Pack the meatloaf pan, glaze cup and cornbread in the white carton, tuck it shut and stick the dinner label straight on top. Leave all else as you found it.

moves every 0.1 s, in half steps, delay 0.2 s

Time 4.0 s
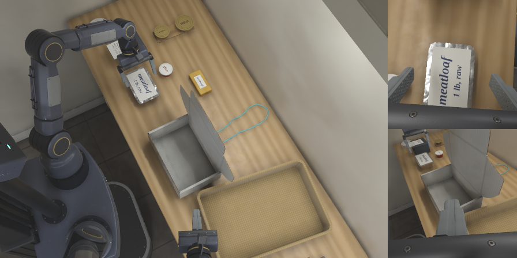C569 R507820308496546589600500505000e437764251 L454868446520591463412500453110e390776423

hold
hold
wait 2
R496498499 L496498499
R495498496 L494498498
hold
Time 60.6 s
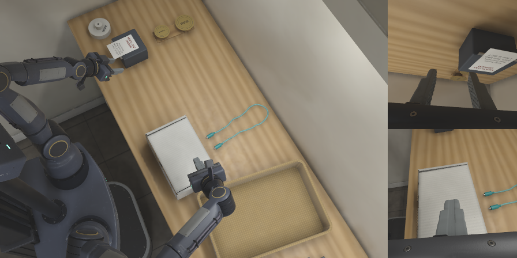C569 R507838354469562572592500540000e475783255 L431858457553571547437496577045e358763390

L485498533532534517500
L485500533536538520500
L483500532535540522500
L484498530534542524500
L483500526532544525500
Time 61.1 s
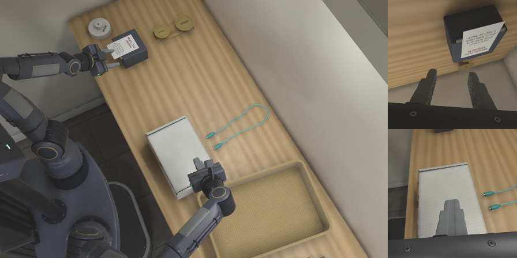C569 R507838354469562572592500540000e475783255 L428857465558564550465464586045e349768397

L484502524531544527500
L482504523529544528500e453544527
L481506519526546530500e457546528
L480510517522544530500e462546527
L479512514520544534500e467546529
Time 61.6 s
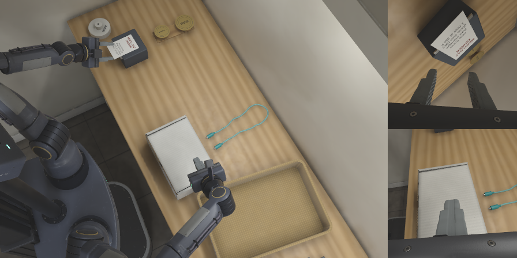C569 R507838354469562572592500540000e475783255 L424858472562564546507438578045e335779405

L479512514520544534500e476542528
L479510514519542532500
L482508511515534526500
L487504506511524518500
L493502502507514511500
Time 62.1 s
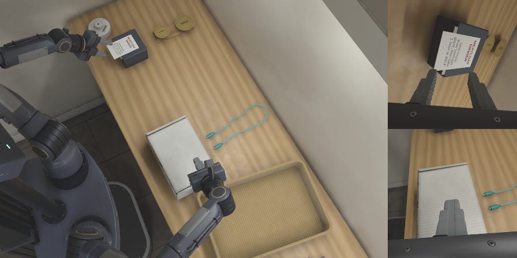C569 R507838354469562572592500540000e475784255 L419861477557575533557435550045e327791412

hold
L498498499
L498496499500500500500
hold
L499498497
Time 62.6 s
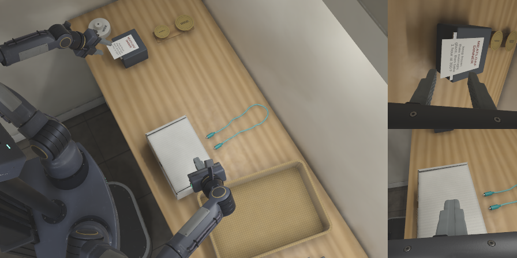C569 R507838354469562572592500540000e475783255 L417862478554579530568438539045e327793414

hold
hold
hold
R499500496
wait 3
L505514504
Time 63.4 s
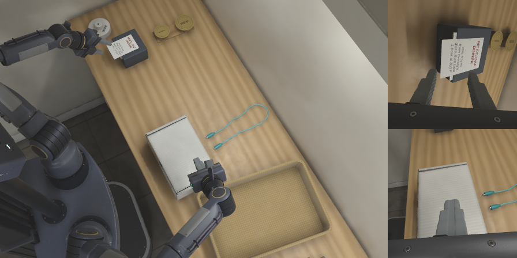C569 R507838354469562572592500540000e475784255 L417862478554579530568438539045e327793414

L511530512
R498498499 L514538515
L514540515500498500500
L517536512
L520530511
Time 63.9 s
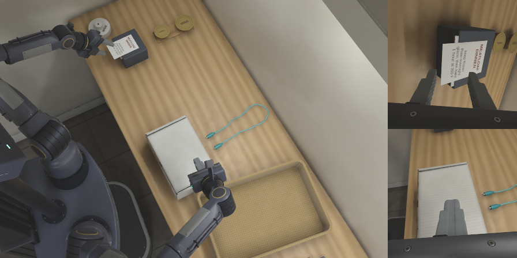C569 R507838354469562572592500540000e475784255 L419868481554579530568438539045e329794419

L518526510
L515520507
L510502503
L504484499
L500476500
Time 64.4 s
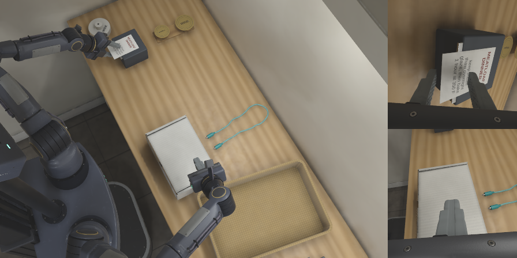C569 R507838354469562572592500540000e475783255 L424876484553579530568439540045e334796426

L500480500502500501490
L496486499
L497488497500500500479
L495490496
L497492497501500498472
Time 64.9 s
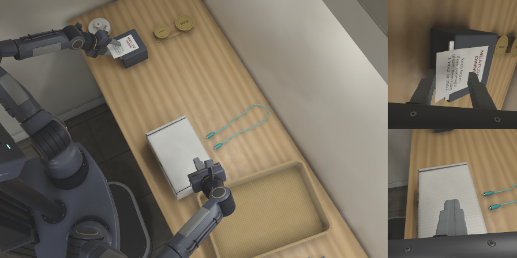C569 R507838354469562572592500540000e475783255 L425873484553579531568439539045e335795425

L502494501
L504496501500500500486
hold
hold
hold
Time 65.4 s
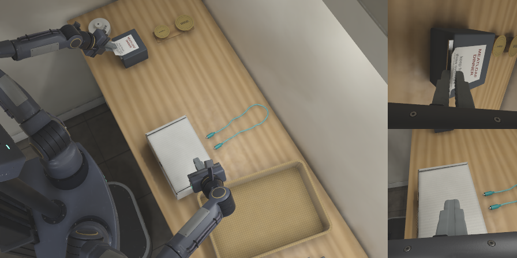C569 R507838354469562572592500540000e475784255 L424871484553579531568439540001e334795424

hold
hold
L499484497
L499464497501500498500
L497442497504500493500
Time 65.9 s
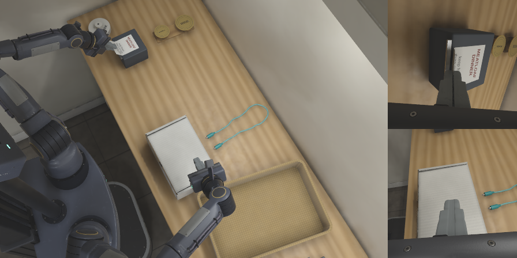C569 R507838354469562572592500540000e475784255 L424870484553579531568439540000e334794424

L496426494509500486500
L501404485514500482500
L508390475518500485500
L527396450518498502500
L548418430517494520500
